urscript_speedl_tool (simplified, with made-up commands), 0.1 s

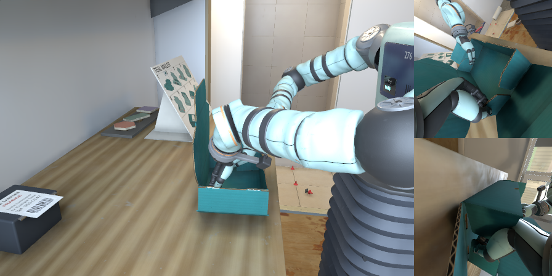R 65 392 828, -77 62 15, -16 4 -99, 0, tips 13 30 103, 18 40 104, 4 40 103. L 21 358 618, -28 95 -9, -9 -12 -99, 2, tips 11 -31 104, 17 -46 104, 3 -47 105. Base. Camera 416, 0 35 94, 100 0 0

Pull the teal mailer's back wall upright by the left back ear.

right: speedl(in_tool([0.000, 0.000, 0.000, 0.00, 0.00, 0.00]), a=5)
right: rq_move(254)
right: set_thumb([0.000, 0.000, 0.000])
right: set_index([0.000, 0.000, 0.000])
right: set_middle([0.000, 0.000, 0.000])
left: speedl(in_tool([-0.009, 0.082, -0.126, 0.34, 0.08, 0.01]), a=5)
left: rq_move(225)
left: set_thumb([0.005, 0.043, 0.004])
left: set_index([0.000, -0.049, 0.005])
left: set_middle([0.000, -0.042, 0.004])
set_base([0.000, 0.000, 0.00])
